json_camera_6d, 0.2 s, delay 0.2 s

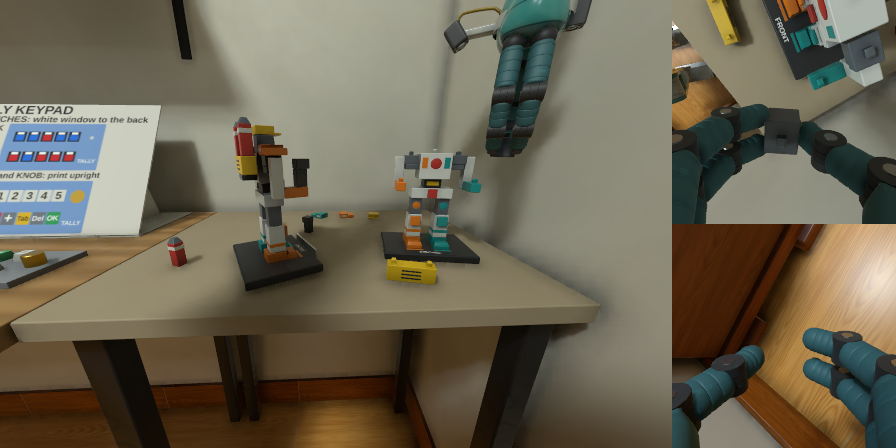R 172 743 -161, -17 92 -35, -57 20 80, 25, tips 0 -22 145, 12 21 147, -12 21 147. L 204 -102 269, 0 95 31, 55 -25 79, 16, tips 0 15 145, 12 -17 146, -12 -18 146. Base. Head 16 17. Camera 937, 0 -96 -29
{"right": {"position": [0.172, 0.743, -0.161], "rotation": [-0.805, -0.330, -0.493, -0.569, 0.196, 0.799], "gripper": 0.025, "thumb": [0.000, -0.022, 0.145], "index": [0.012, 0.021, 0.147], "middle": [-0.012, 0.021, 0.147]}, "left": {"position": [0.204, -0.102, 0.269], "rotation": [-0.833, -0.169, 0.527, 0.554, -0.254, 0.793], "gripper": 0.016, "thumb": [0.000, 0.015, 0.145], "index": [0.012, -0.017, 0.146], "middle": [-0.012, -0.018, 0.146]}, "base": [0.000, 0.000, 0.000], "head": [0.283, 0.299]}

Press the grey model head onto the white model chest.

{"right": {"position": [0.171, 0.743, -0.161], "rotation": [-0.806, -0.330, -0.492, -0.569, 0.196, 0.799], "gripper": 0.026, "thumb": [0.000, -0.021, 0.146], "index": [0.012, 0.021, 0.147], "middle": [-0.012, 0.021, 0.147]}, "left": {"position": [0.190, -0.120, 0.283], "rotation": [-0.206, -0.295, 0.933, 0.978, -0.066, 0.196], "gripper": 0.001, "thumb": [0.000, -0.006, 0.134], "index": [0.012, 0.001, 0.139], "middle": [-0.012, 0.000, 0.139]}, "base": [0.000, 0.000, 0.000], "head": [0.282, 0.300]}
